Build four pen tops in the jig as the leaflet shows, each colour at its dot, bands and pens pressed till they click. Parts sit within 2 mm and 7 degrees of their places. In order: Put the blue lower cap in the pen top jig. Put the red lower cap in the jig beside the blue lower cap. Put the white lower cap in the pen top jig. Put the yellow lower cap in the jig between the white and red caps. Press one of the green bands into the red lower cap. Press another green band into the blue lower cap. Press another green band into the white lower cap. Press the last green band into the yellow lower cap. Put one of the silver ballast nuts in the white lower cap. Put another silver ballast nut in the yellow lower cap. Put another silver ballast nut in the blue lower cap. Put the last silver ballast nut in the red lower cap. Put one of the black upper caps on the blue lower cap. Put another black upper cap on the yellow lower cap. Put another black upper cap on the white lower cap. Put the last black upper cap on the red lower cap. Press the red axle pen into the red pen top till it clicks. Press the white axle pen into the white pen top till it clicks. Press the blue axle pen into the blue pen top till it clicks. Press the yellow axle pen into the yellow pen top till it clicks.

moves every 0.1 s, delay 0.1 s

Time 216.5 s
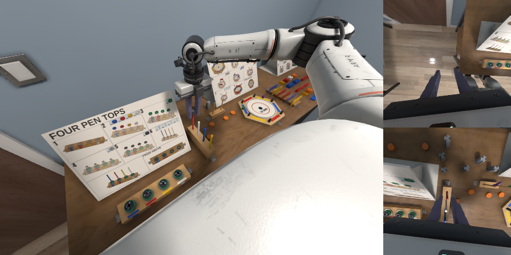C551 R502606354500600500586500552028e574529337 L377569231500600500570500572044e383530162 E466551

R500519500
R501512500e500500500
R500506500e500499500
Re500500500
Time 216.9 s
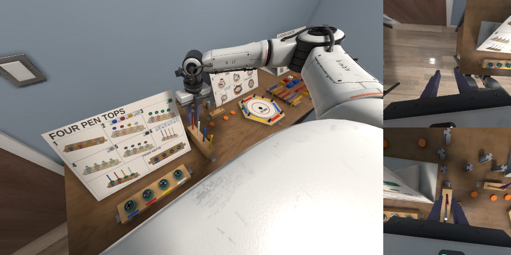C551 R502615354500600500586500552028e573532337 L377569231500600500570500572044e383530162 E466551

hold
R500500501500500500472
hold
R500500500
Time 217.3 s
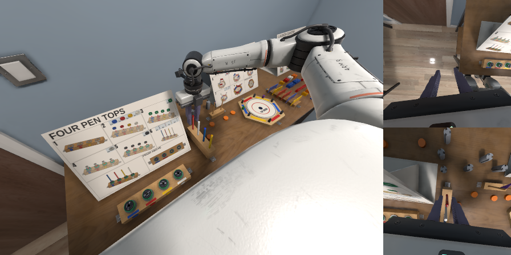C551 R502615355500600500586500552028e573532337 L377568231500600500570500572044e383530162 E466551

hold
hold
hold
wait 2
R500492500
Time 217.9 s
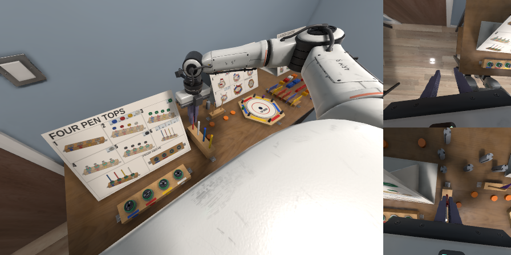C551 R502615354500600500586500552008e573532337 L377568231500600500570500572044e383530162 E466551

R500482500
R500468500
R500457499
R498454494
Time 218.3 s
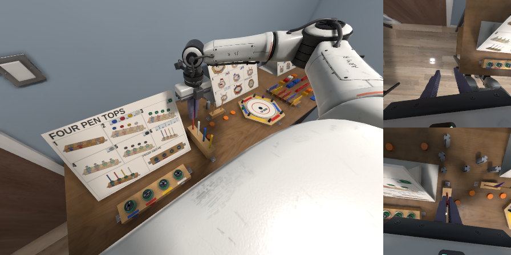C551 R502605355500600501586500552008e574529337 L377568231500600500570500572044e383530162 E466551

R496458487
R491468476499499499500e494483499
R486478464499498500500
R482489456500498500500
